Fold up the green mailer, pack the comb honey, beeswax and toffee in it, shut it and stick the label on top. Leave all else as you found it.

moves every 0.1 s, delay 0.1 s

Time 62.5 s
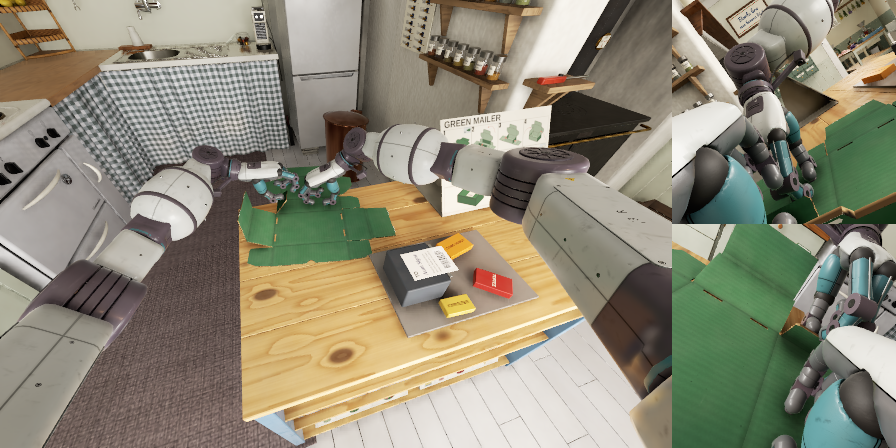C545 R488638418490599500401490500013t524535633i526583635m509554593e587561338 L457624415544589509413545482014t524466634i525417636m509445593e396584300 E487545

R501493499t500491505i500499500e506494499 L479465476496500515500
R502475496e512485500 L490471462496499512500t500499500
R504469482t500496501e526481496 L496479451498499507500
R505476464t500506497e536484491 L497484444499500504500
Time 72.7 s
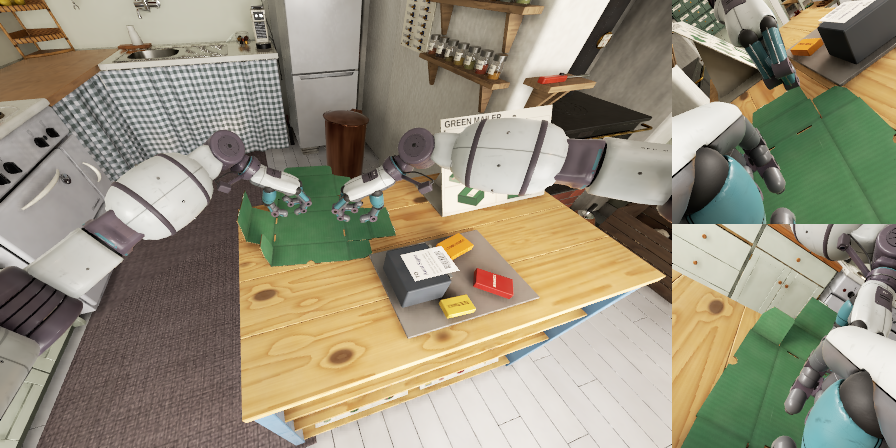C545 R520619380486599499401486498012t524535633i526582635m509554593e636546311 L468629388510599500402510486007t524461634i527423635m509445593e384585291 E487545

R548497529500499501500e508502492
R547500529e505503495
R541510527500500500500e502505497
R532521521499499500500e498508500
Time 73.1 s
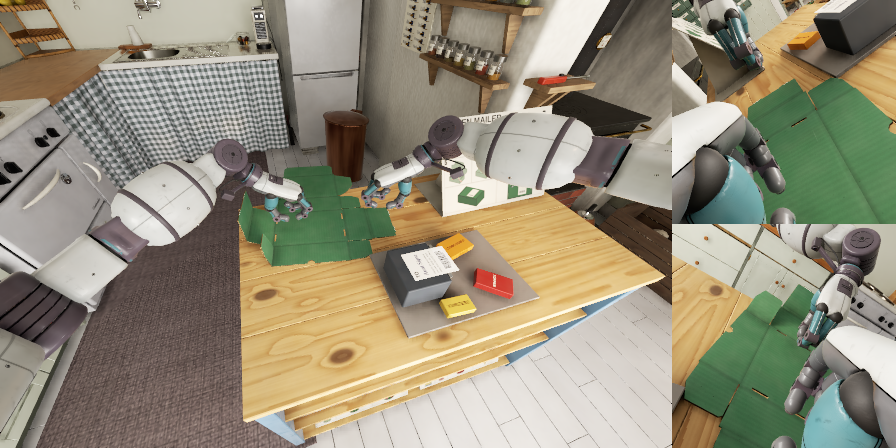C545 R540618392484599499401484497012t524535633i526582635m509554593e638548308 L468630389511599501402511486007t524461634i527423635m509445593e384585291 E487545

R518516512500499500500
R506507504
hold
hold
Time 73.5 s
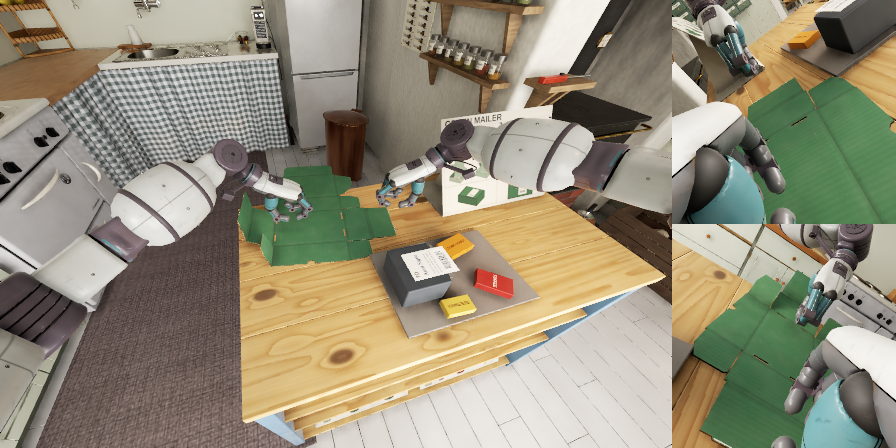C545 R547623396483599499401483496012t524535633i526582635m509554593e638550309 L468630388511599501402511486007t524461634i527423635m509445593e384585291 E487545

hold
hold
hold
L500500499
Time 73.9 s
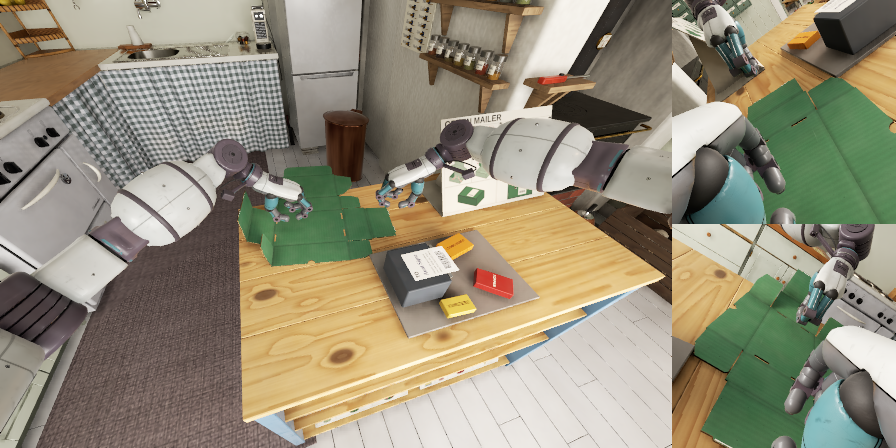C545 R547623396484599499401484496012t524535633i526582635m509554593e638550309 L468630388511599501402511486007t524461634i527423635m509445593e384585291 E487545

hold
hold
hold
R499520500 L500515500i499499500
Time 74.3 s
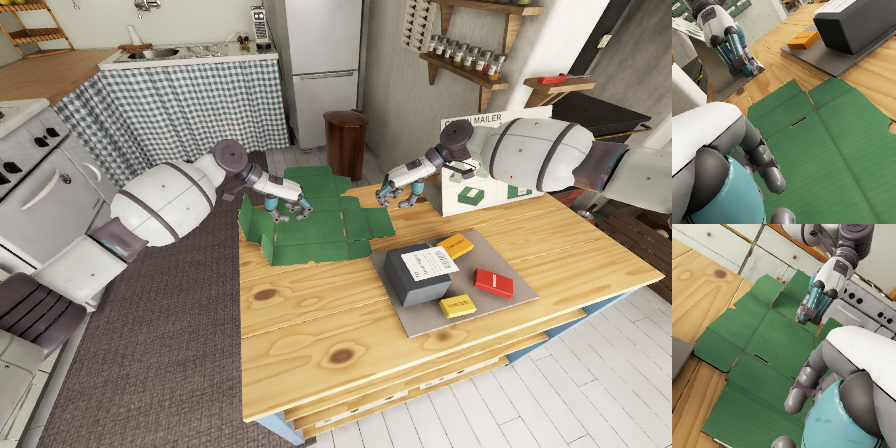C545 R547623396484599499401484496012t524535633i526582635m509554593e638550309 L468630388511599501402511486007t524461634i527423635m509445593e384585291 E487545

R498538499 L499529500t500501500
R497543499 L499533500
R497530500e494510503 L500524501i500499500
R494515499 L500513500
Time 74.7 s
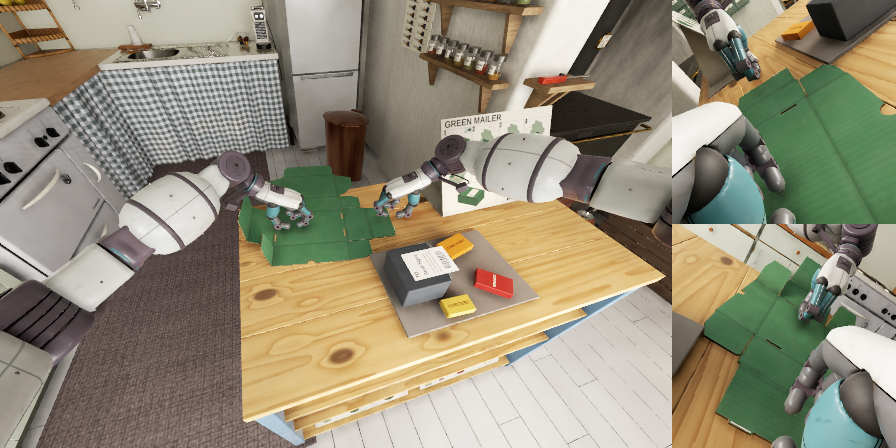C545 R546637395484599499401484496012t524535633i526582635m509554593e635556310 L468640388511599501402511486007t525461632i526422635m509445593e386589289 E487545

R492505499 L500512499t499502502
R490503499 L501511500500500500500
R490501500 L501511500t500503503
R491492501499500501500 Lt500503504
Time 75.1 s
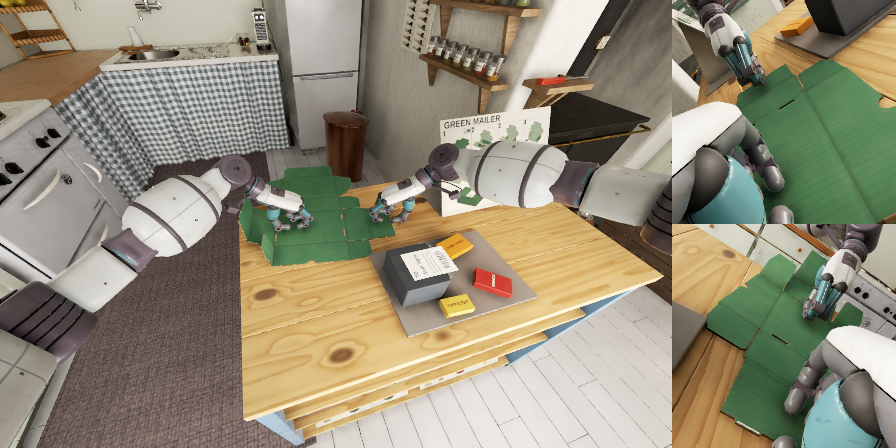C545 R543639395484599500401484496013t524534633i526582635m509554593e634557312 L467641389510599501402510485007t524461631i526422635m509445593e386590290 E487545

R491482501499500502500 Lt500503505
R489474500500500501500e502489501 Lt500503505
R483473499t500504497e500487503
R475474499500499499500t500505497e495487507 Lt500504505
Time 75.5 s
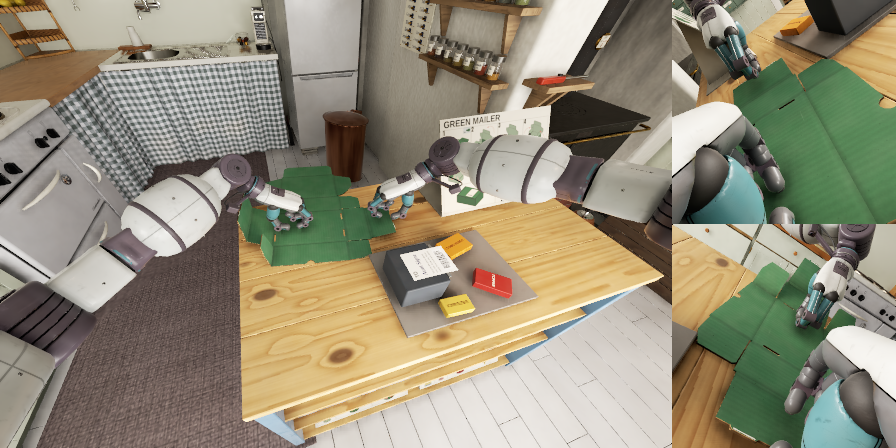C545 R540631395483599500401483497016t524532635i526582635m509554593e635553312 L467640389509600502402510486008t524461632i526421635m509445593e386590290 E487545

R473479499t500505497 Lt500504505
R494493501499500502500t500505498
R521509503499500504500t500505499 Lt500505505
R533521505499500506500t500501500 Lt500506506
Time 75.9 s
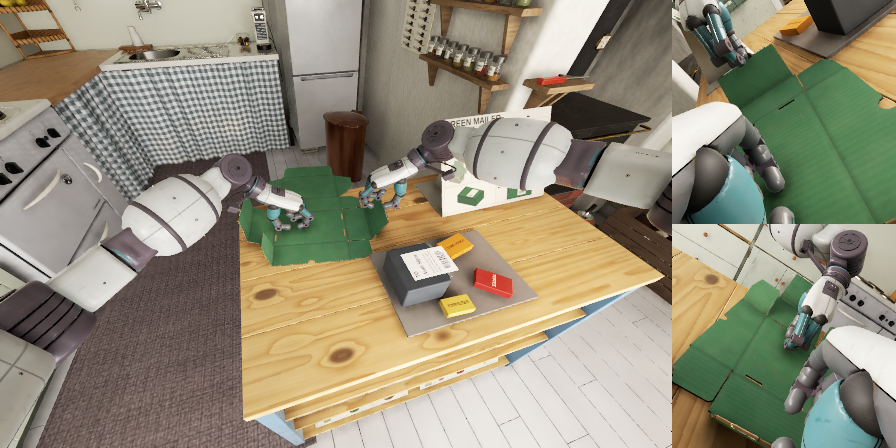C545 R537624395483599499402483496011t524536632i526582635m509554593e636552311 L468640389510600502402510486006t524459632i526421635m509445593e387589290 E487545

R528527505499500507500t500499501e507514490 Lt499508506
R515531503499500507500t500498501e501516495
R505528502500500505500t500498501e498516498 Lt500507505
R500519502500500503500e498510499
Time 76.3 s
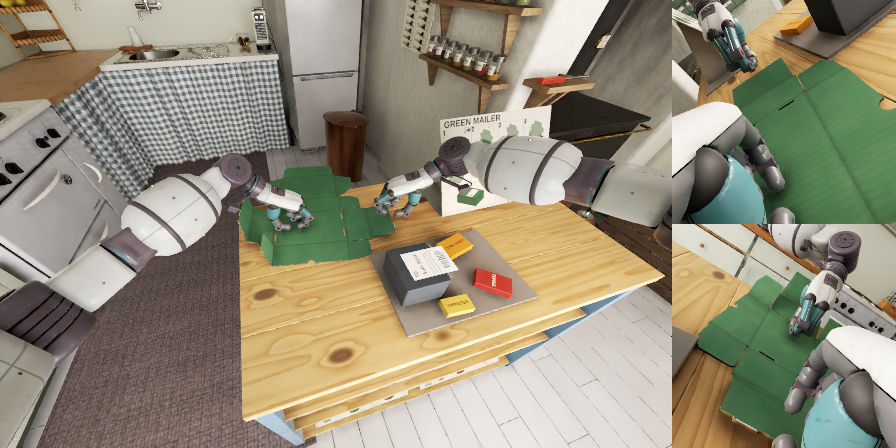C545 R546634395473596499404473496012t524536633i526582635m509554593e636559309 L467640389509600502402510486008t524461633i526421635m509445593e386589290 E487545

hold
Lt499508506
R500501501
hold
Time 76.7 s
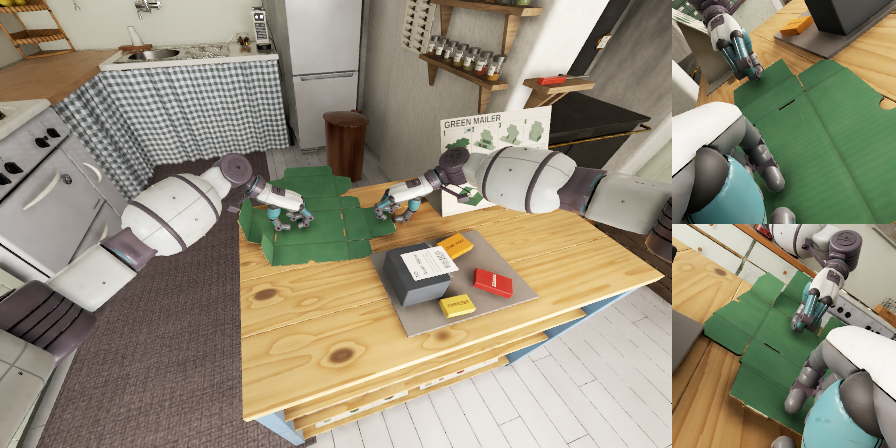C545 R546637395472596499404472496013t524535633i526582635m509554593e636559309 L468640389509600502402510486008t524461633i526421635m509445593e386589290 E487545

hold
R500502503 Lt500508505
hold
R499502503
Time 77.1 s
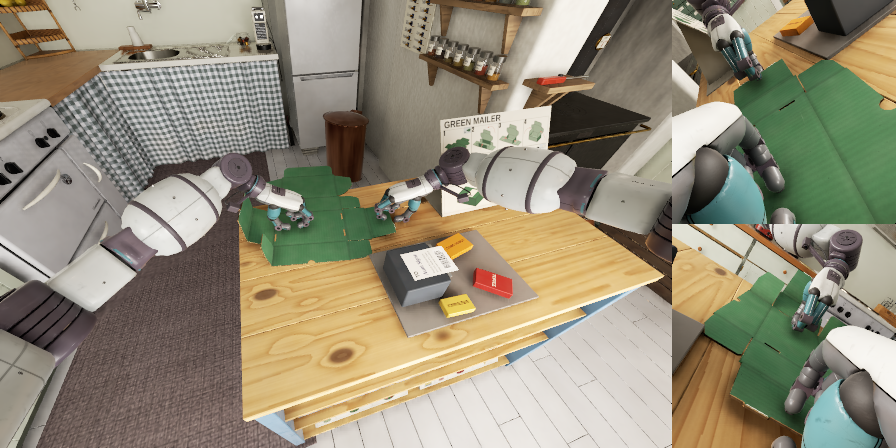C545 R546637396472596499404472496013t524535633i526582635m509554593e636559309 L468640389509600502401509486008t524461633i526421635m509445593e386589290 E487545

Lt500509505
hold
Lt499509505
R495502501
R486503501
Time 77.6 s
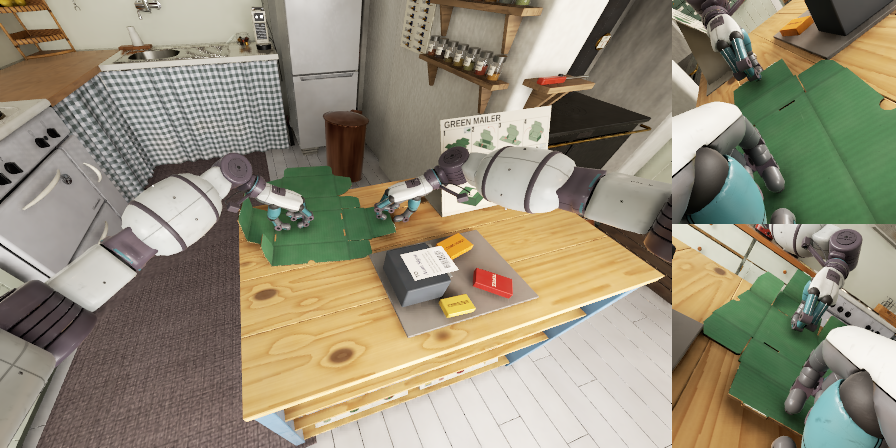C545 R545637396472596499404472496013t524535633i526582635m509554593e636559309 L468640389509600502401509486009t524462633i526421635m509445593e386589290 E487545

R481496500500500498500
R483484500500500495500
R482473500500500494500
R476471499500500493500e494478510
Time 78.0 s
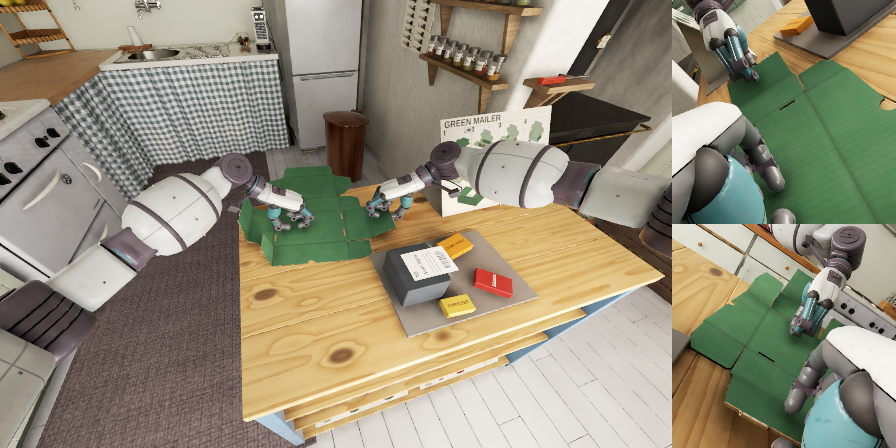C545 R538631395477597499403477496013t524534633i526582635m509554593e634556311 L468640389509600502401509486009t524462633i526421635m509445593e386589290 E487545

R470477498500500494500e490480513
R466483499500500496500 Lt500508505
R468482499500500497500
R471471499 Lt500508504
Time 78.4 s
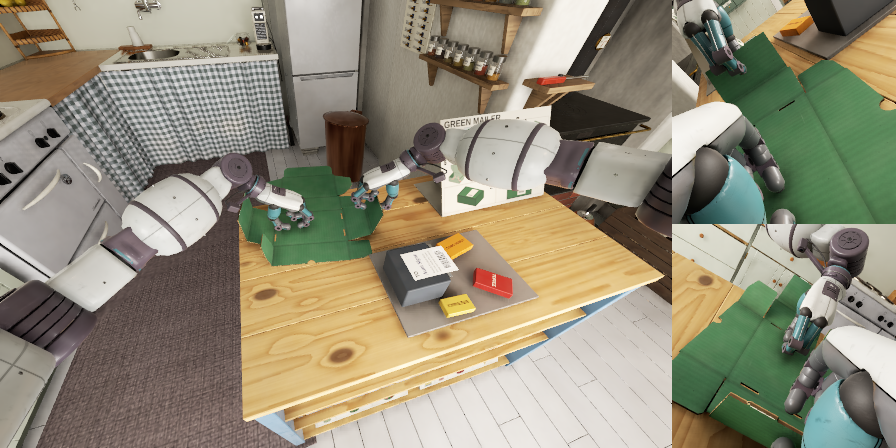C545 R525622394484599499401484496013t524534633i526582635m509554593e630550317 L468640389509600502401509486009t524462633i526421635m509445593e386589290 E487545

R471467499t500501500e490484510
R468473498e488486511
R464484498e483493513 Lt500507504
R463493498t500502499e482497513
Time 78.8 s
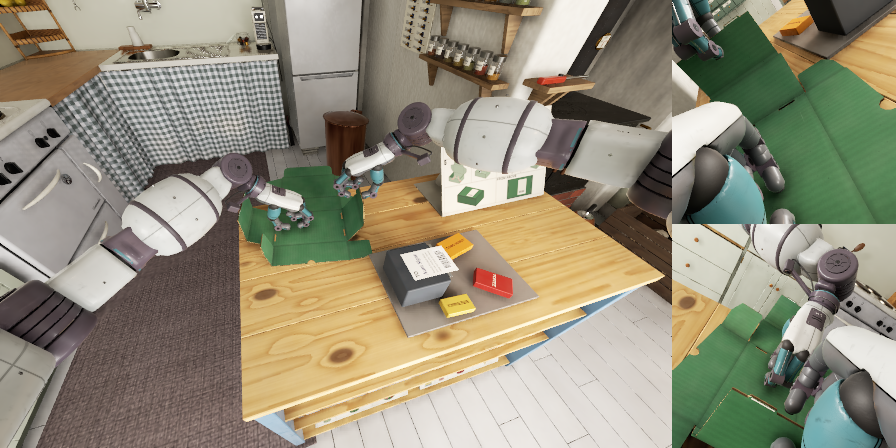C545 R512610393484599499401484496014t524533634i526582635m509555593e625544322 L468640389509600502401509486009t524462632i526421635m509445593e386589290 E487545

R482501500500500497500e489494508 Lt500507504
R514510503500500491500e498490502
R537520506501500485500e505488497
R544530506501500482500t500503498e504491498 Lt500503503
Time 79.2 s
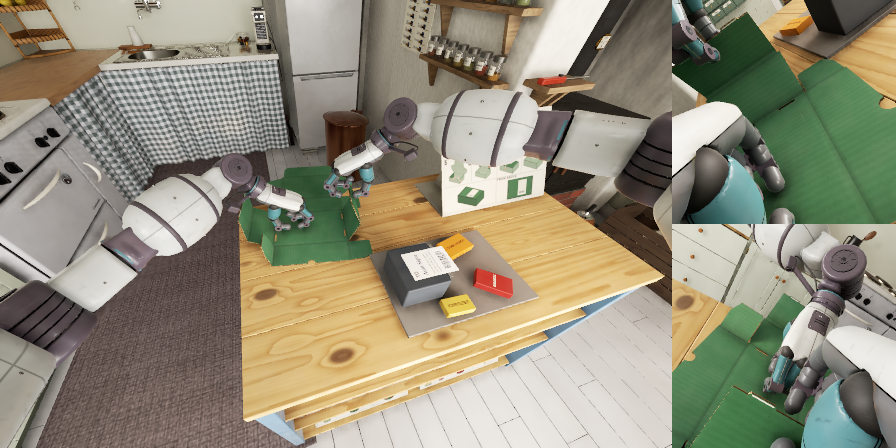C545 R515613394496600500400496496013t524534633i526582635m509554593e623541323 L468640389509600502401510486009t524462632i526421635m509445593e386589290 E487545

R538536505501500481500e498494502 Lt500503501i500502499m500500499
R528535505501500481500e490493507 Lt501499500i501505498m500501496
R516531504501500480500t499501500 Lt501495500i501508497
R507527502501500480500t500499501 Lm500500496
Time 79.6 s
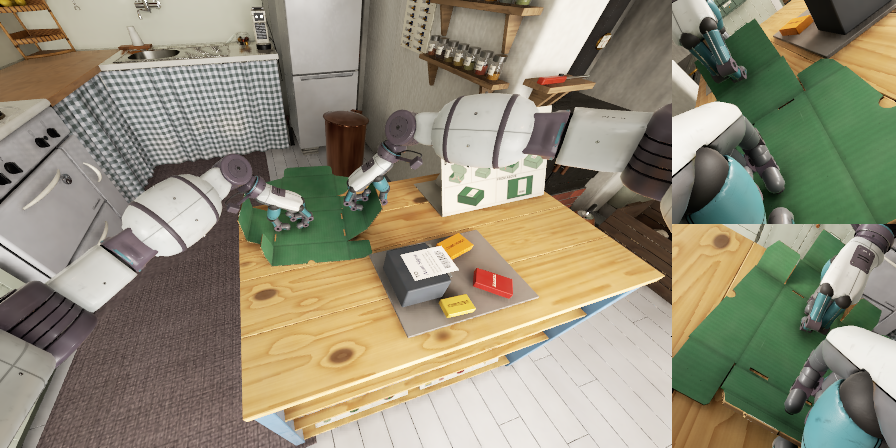C545 R528626395523597501403523496011t524536632i526582635m509554593e619538325 L467641389510600501402510486005t524461629i527426633m509446590e386590290 E487545

R500521501501500480500 Li500503499m500500496
R495520500501499480500t500499501 Lt500503504i499493503m500500503
R490517500501499482500t500499501e462491519 Lt500505505
R484512500501500486500 Lt500506505m500501504
